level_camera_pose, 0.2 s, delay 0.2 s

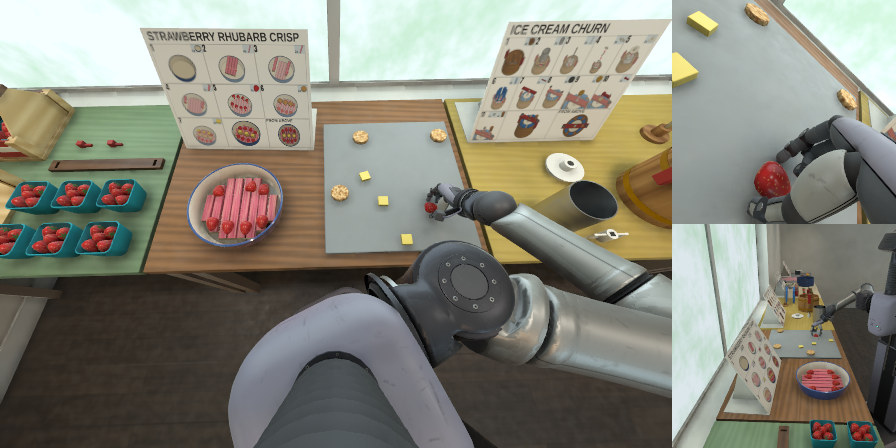R 266 563 295, -17 98 0, 1 1 100, 26, tips 12 11 105, 12 63 105, 5 37 62, -8 34 55. Base. Head -26 67. Camera 587, 0 92 39, 100 0 0
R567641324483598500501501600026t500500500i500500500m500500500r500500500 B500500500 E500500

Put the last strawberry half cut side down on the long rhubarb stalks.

R567641324482598500501500600008t500506500i500493500 E500499
